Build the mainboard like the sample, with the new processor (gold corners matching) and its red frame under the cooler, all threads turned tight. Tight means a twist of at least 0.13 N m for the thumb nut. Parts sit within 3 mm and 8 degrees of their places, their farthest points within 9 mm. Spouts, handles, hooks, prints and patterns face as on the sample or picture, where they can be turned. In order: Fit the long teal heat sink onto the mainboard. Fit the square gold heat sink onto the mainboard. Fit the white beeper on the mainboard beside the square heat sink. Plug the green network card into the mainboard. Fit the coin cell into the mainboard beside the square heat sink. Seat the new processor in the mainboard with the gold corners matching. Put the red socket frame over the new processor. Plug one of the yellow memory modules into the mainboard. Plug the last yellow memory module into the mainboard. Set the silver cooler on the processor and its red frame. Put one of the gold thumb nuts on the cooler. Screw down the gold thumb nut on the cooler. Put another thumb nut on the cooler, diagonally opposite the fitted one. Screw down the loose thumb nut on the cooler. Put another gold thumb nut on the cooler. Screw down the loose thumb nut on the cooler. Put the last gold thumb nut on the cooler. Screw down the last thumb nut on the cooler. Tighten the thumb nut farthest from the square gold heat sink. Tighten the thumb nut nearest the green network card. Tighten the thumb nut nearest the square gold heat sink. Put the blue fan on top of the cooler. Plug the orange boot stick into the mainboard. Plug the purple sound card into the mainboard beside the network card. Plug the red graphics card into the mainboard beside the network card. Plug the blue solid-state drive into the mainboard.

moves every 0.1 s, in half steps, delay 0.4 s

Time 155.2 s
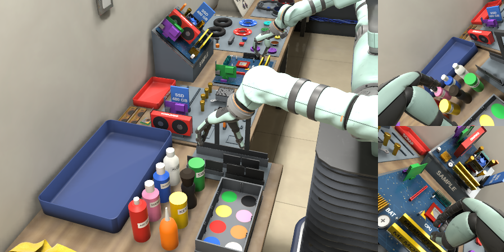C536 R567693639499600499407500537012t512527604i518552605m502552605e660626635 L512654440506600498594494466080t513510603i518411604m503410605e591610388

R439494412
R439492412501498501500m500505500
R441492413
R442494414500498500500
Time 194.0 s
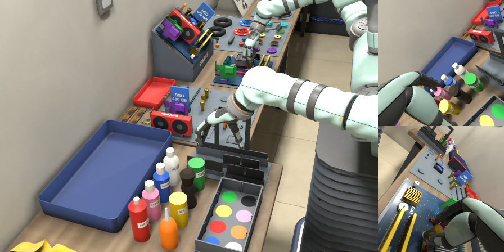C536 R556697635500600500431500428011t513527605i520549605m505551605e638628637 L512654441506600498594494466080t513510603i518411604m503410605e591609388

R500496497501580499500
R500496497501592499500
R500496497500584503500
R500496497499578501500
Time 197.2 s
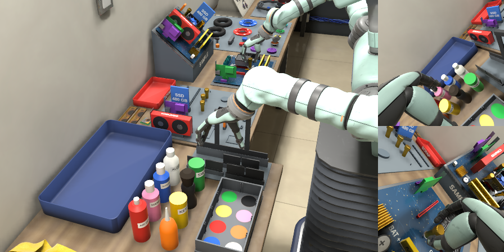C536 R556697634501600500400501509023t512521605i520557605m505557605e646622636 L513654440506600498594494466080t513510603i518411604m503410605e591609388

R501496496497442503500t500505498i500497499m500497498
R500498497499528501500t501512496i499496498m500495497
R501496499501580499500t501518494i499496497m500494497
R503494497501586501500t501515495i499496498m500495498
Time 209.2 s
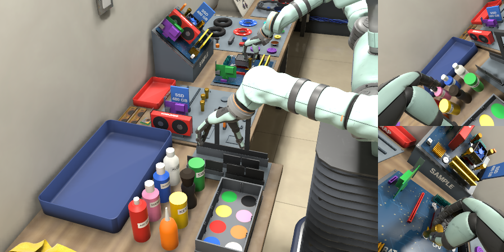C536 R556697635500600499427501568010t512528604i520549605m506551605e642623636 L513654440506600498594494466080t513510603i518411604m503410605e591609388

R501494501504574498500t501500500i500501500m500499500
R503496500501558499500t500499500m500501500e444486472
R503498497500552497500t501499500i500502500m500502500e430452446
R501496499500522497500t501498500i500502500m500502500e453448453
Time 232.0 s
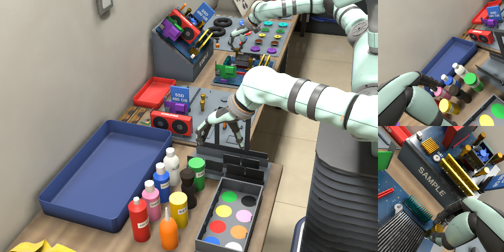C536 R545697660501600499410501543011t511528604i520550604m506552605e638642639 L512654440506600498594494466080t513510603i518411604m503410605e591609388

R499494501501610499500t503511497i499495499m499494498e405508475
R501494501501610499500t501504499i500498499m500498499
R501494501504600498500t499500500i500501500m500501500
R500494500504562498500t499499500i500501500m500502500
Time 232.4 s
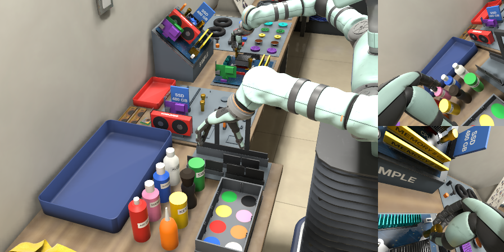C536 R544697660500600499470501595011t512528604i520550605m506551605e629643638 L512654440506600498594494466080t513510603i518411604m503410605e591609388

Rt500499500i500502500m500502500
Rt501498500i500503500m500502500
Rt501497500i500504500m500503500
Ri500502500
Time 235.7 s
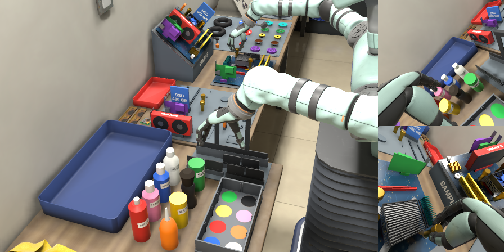C536 R545697660501600500400501494011t513528604i520550606m506552605e636647639 L513654440505600498594494466080t513510603i518411604m503410605e591610388

R500496503500608500500
R500496503500608500500
R501496501501608499500t502512496i499495498m500495498
R501496501501608499500t501504499i500499500m500498500
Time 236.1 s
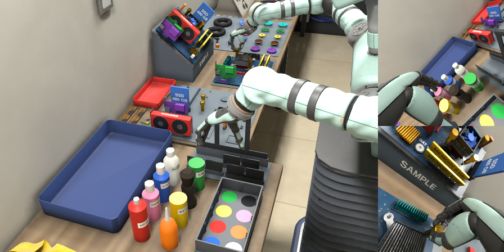C536 R544697660501600500427501568010t512527604i520549605m504551605e635642639 L512654440506600498594494466080t513510603i518411604m503410605e591610388

R501496501501594499500t500499500i500501500m500501500
R503494500501518499500i500502500m500502500
R501496499501436499500t501499500i500503500m500502500
R504498498500400500500t500498500i500503500m500502500
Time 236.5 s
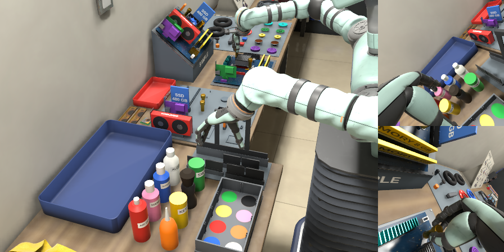C536 R544697660499600499500501600010t512527604i520548605m504551605e620645636 L512654440506600498594494466080t513510603i518411604m503410605e591610388

R505498497499392499500t500496500i500507500m500504500
R503496497499390499500t500496500
R501498499500390500500t500498500m501503500
R503498497499392501500m501501500
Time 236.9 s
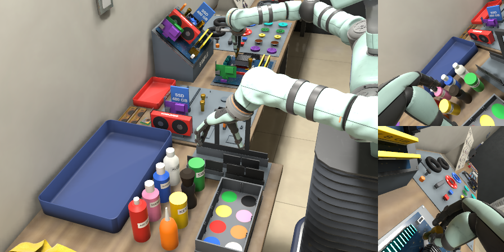C536 R544697660500600500515500599014t513525605i520550605m504553605e616645635 L512655440506600498594494466080t513510603i518411604m503410605e591610388

R503496497499392501500
R503494500499392501500
R504496501499392501500t500504500i500498500m500497500
R503496500499392501500t500506500i500496500m500495500
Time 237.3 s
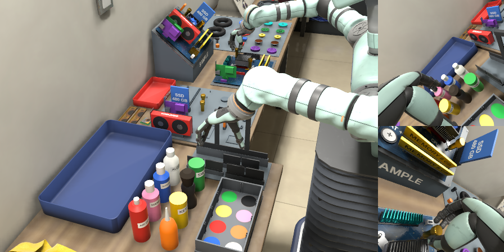C536 R544697660501600500438500579023t512521605i520556605m505557605e633644639 L513654440506600498594494466080t513510603i518411604m503410605e591610388

R501496501499392501500t500506500i500496500m500495500
R501498499499392501500t500506500i500495500m500495500
R503498497499406501500t500501500i500495500m500495500
R501496496500482500500i500495500m500500499e474498493
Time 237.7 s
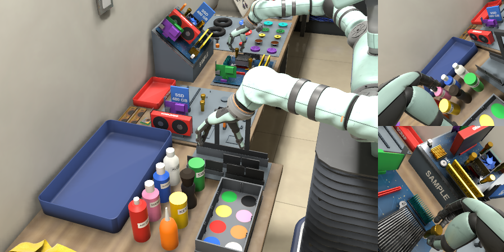C536 R545697660501600501400501509023t512522605i520557605m505556605e638646639 L513654440506600498594494466080t513510603i518411604m503410605e591610388

R500496497501564499500t500505499i499499500m500498499
R504496498501600499500t500513496i499498499m500497498
R504498498500608500500t502519494i498495498m500493498
R500498497501608501500t503519493i498493497m499491496
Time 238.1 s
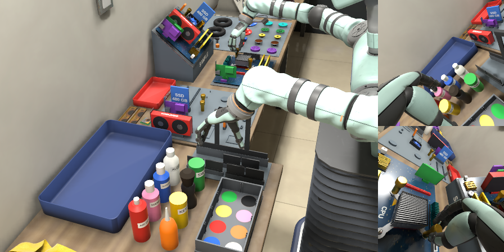C536 R545697660499600500422499437013t513526605i521552605m505552606e621654636 L512654441506600498594494466080t513510603i518411604m503410605e591610388

R497498497501608501500t503517494i498492497
R497498497499608501500
R499496499500608503500
R497496500501608501500t504517494
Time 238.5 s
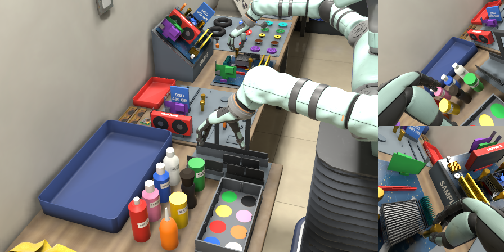C536 R545697660501600500400501494011t512528605i520551605m505552605e636647639 L513654440505600498594494466080t513510603i518411604m503410605e591609388

R499496501503610500500
R499496501503610500500e417510482
R499496501503608500500t502513496i499495498m500494498
R500496503503610500500t500504499i500498500m500498500
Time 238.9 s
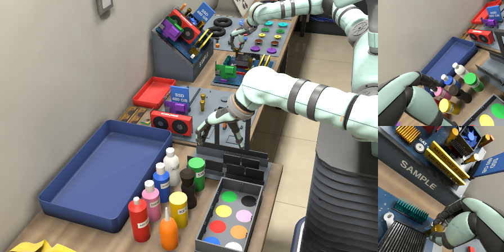C536 R544697660501600499427501568010t511528604i519550605m504551605e635642639 L512654440506600498594494466080t513510603i518411604m503410605e591609388

R500496503504594498500t500499500i500501500m500501500
R500496500504518498500t500499500i500501500m500502500
R500496500501438501500t500499500i500502500m500502500
R503496500501400501500t500498500i500503500m500502500
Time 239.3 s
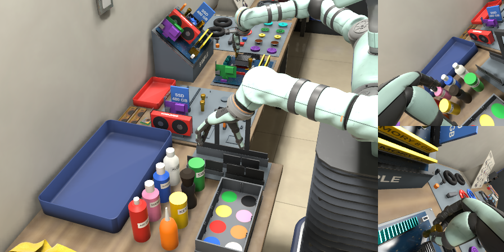C536 R544697660500600498500502600010t512528605i519551605m504550605e620644636 L512654440506600498594494466080t513510603i518411604m503410605e591609388

R504494498501392501500t500495500i500505500m500504500
R503496500500392500500m501504500
R500496500500392500500t501497500e567484511
R501496499499392501500t501499500m501501500
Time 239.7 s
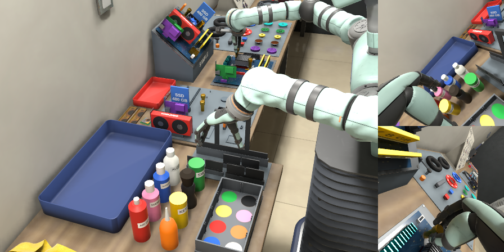C536 R544697660500600499515501599015t512525605i520552605m504553605e616645635 L512655440506600498594494466080t513510603i518411604m503410605e591609388

R503496500499392501500
R503496500499392501500
R503494503499394501500t500505500i500498500m500497500
R501496501497394503500t500507500i500496500m500495500
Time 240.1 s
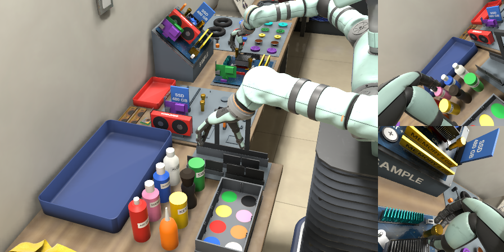C536 R544697660501600500438501579023t512521605i520556605m505557605e633643639 L513654440506600498594494466080t513510603i518411604m503410605e591609388

R501496501499392501500i500496500m500495500
R501496499499392501500t500506500i500495500m500495500
R501496499499398501500t500501500i500495500m500495500
R501498496501436501500t500500499i500495500m500500499
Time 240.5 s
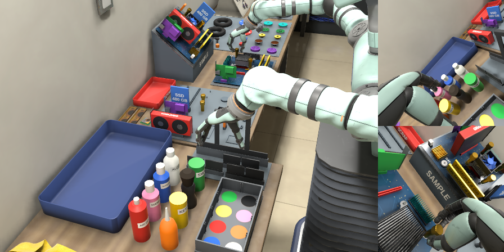C536 R545697660501600501400501509022t512522605i520556605m505557605e637644639 L513654440506600498594494466080t513510603i518411604m503410605e591609388

R502498494501478499500t500507498i500498499m500498499
Rt501515495i499498498m500497498
Rt502521493i499495497m500493497
R501496499501508499500i499494498m500492497
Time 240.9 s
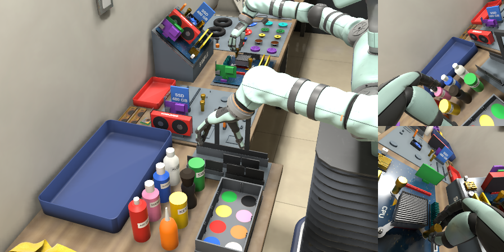C536 R545697660499600499424499435013t513526605i520552606m505552606e620653636 L512654441506600498594494466080t513510603i518411604m503410605e591609388

R500496497501546499500t502518494
R500496497500586500500m499491496
R501496496501604501500e595464522
R500496497501606501500
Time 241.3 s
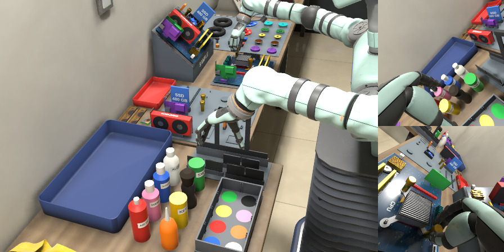C536 R545697660500600499431500428011t513528604i520551605m505552605e616653634 L513654441506600498594494466080t513510603i518411604m503410605e591609388

R499496499500606503500
R497496497500606503500
R497496497499608501500
R497496500499608501500
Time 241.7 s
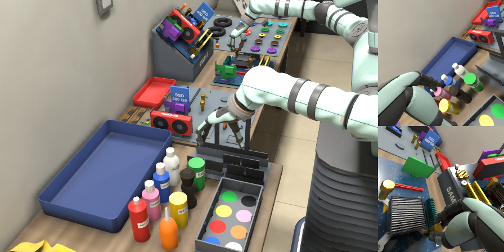C536 R545697660501600501403501474010t513528605i520551605m505551605e633649639 L513654441506600498594494466080t513510603i518411604m503410605e591609388

R497496500501608501500
R499496501503610500500
R499496501501610499500
R500496503501608499500t502514496i499496499m500494498e409508476
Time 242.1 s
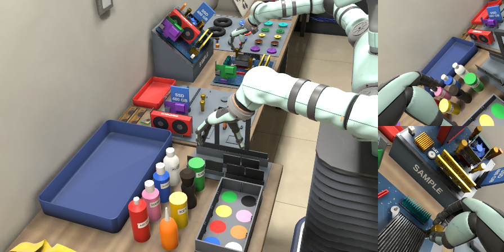C536 R545697660501600500415501552010t512528605i520550605m505551605e637641639 L512654440506600498594494466080t513510603i518411604m503410605e591609388

R500496503501608499500t501505499i500499500m500498500
R500496503501594499500t500499500i500501500m500501500
R501496501501518499500i500502500m500501500
R501496499500436497500t501499500i500503500m500502500
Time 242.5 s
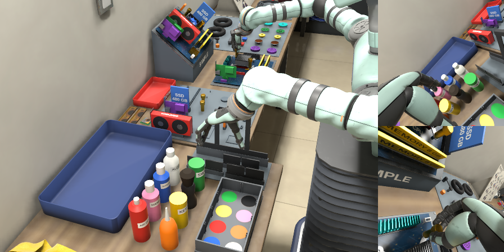C536 R544697660500600499480501598010t512528605i520550605m505551605e624644637 L512654440506600498594494466080t513510603i518411604m503410605e591609388

R504496498499400499500t501498500i500503500m500502500
R504496498500392500500t500495499i500505500m500505499
R503496500500390500500t501495499
R501496499500392500500t501497500m500502500
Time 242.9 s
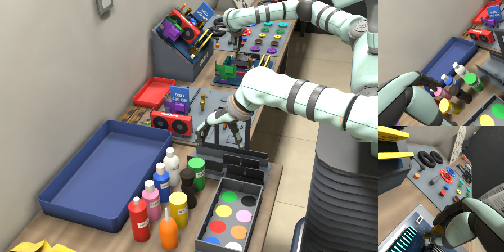C536 R544697660499600500532500595014t511526605i520551605m505553606e612644633 L512655440506600498594494466080t513510603i518411604m503410605e591609388

R503498497500392500500e553486507
R504498498499392499500m501500500
R503494503499392501500t500501500
R503494503499392501500t500505500i500498500m500497500
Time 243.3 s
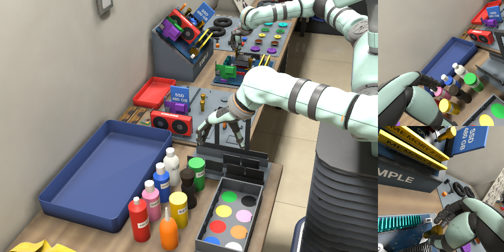C536 R544697660500600500456500590022t512522604i520556605m505557605e629643638 L513654440505600498594494466080t513510603i518411604m503410605e591609388

R501496501499392501500t500507499i500496500m500496500
R501498501497392503500m500496500
R503498500499392501500t500505500i500496500m500495500
R501496499500406500500t500499500i500496500m500495500
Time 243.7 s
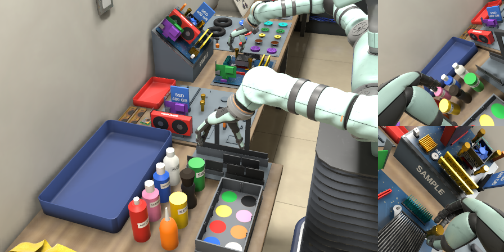C536 R544697659501600501404501529024t513521605i520557605m505557605e638642639 L512654440506600498594494466080t513510603i518411604m503410605e591609388

R500496497500482500500i500496500m500498500
R501496496501564499500t500502499i499500500
R505496497501600499500t500510498i499499500m500498499
R504496498500606500500t501516495i499496498m500495497e566448510
